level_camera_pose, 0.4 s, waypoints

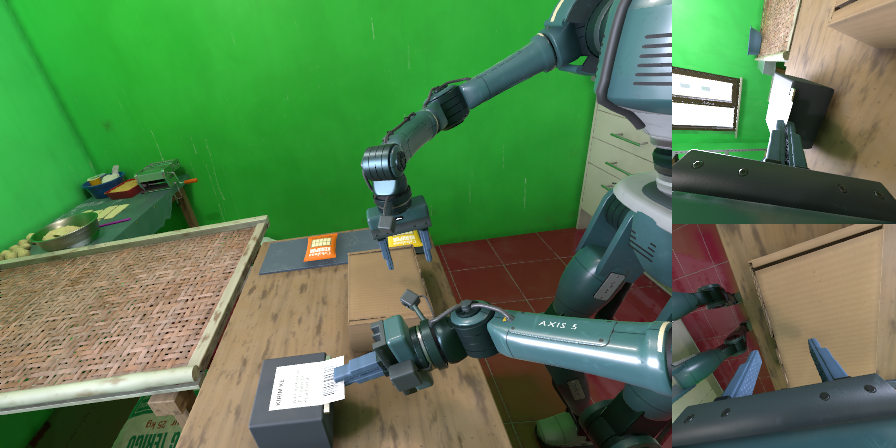R 72 412 589, 12 99 -1, -99 12 5, 66. L -71 447 360, -95 31 1, 31 95 0, 2. Base. Camera 531, -9 46 88, 98 18 0
R518603397512599499401512505066 L482612340405531501531595500002 B500500500

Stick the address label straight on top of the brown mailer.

R518602397 L482611340405531501531595500000
